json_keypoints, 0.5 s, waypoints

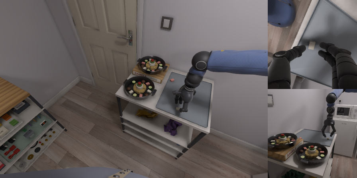R 663 -126 56, 0 0 -100, 95 30 0, 42, tips 0 -33 177, 15 32 179, -15 31 178. Camera 132 20 738, 63 22 -75, 32 -95 -1
{"arm": {"points": [662.8, -125.7, 175.8, 633.2, -135.2, 55.8, 692.5, -116.4, 55.8], "thumb": [0.0, -32.9, 176.8], "index": [15.2, 32.3, 178.6], "middle": [-15.2, 31.2, 178.2]}}

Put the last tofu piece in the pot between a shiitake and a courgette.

{"arm": {"points": [661.8, -126.2, 171.6, 631.4, -132.4, 51.6, 692.3, -120.8, 51.6], "thumb": [0.0, -32.3, 176.8], "index": [15.2, 32.0, 178.5], "middle": [-15.2, 30.7, 178.0]}}
